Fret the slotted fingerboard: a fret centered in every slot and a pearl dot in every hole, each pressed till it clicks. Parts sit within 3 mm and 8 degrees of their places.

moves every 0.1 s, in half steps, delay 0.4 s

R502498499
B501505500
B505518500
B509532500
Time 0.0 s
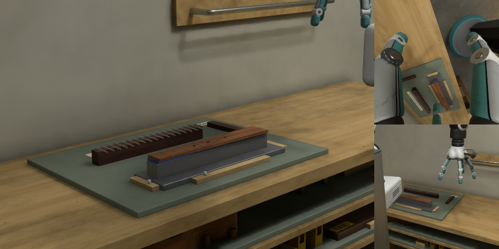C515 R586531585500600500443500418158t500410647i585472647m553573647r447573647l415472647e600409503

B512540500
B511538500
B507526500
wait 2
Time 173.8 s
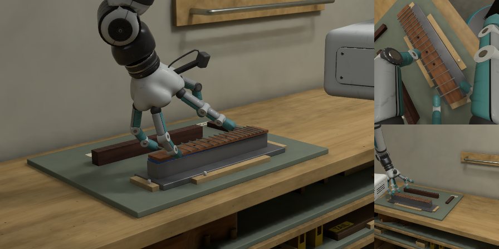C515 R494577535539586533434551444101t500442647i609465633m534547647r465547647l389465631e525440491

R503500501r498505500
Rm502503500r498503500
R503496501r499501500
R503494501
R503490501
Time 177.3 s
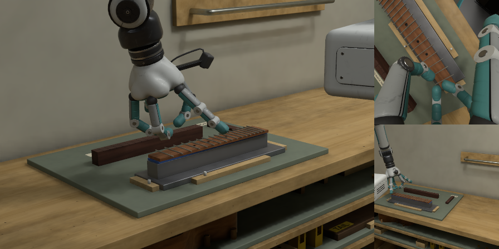C515 R490577532524595520427531439021t500481632i609465633m511515632r489515632l388464630e530435492

Rt500501499m499499499r501499499l499500500
Rt500504498i502499498m498497498r502497498l502501502
Rt500501500i504499496m500499500r500500501l499500500
Rm500500501r500500501
R503500501
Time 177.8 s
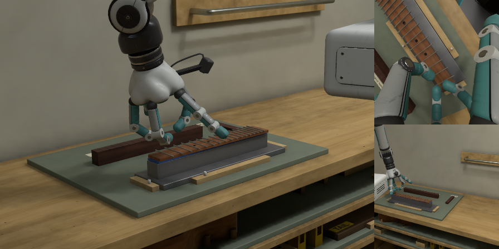C515 R490579532524595520427531439021t500482632i609465633m511515632r489515632l388464630e529437493

R503508501t500499501
R503516501i503499497
R503520501
R503522501
R504528500i504499496
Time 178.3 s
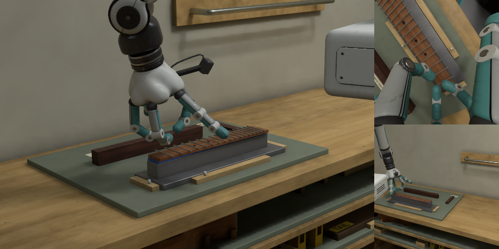C515 R490579532524595520427531439019t500483632i610464632m510514632r490514632l387463629e529437493

R506532501
R506528501
R508520502m500504503r499504503
R509498504m500506505r499506505
R509480504m500507506r499507506
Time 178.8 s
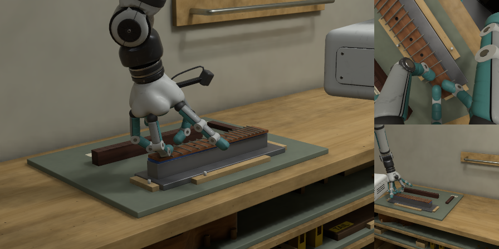C515 R490585532524595520427531439018t500482633i610464632m510513632r490513632l387463629e526441494

R510478505m501506505r500506505
R515482509m501502501r500502501
R524494516m500499499r500499499
R526506519m500498498r500498498
R517524513
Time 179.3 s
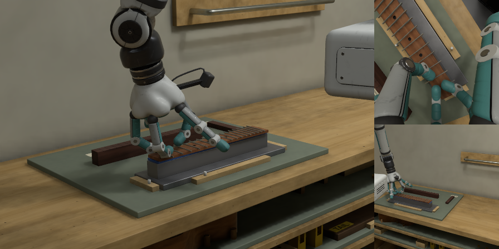C515 R490585532523595519427530439019t500482633i611464631m510514633r489514633l387463629e527440494

R509532506
R507528503
R509520504
R509500504m499504505r499504505
R509482504m499505506r499505506
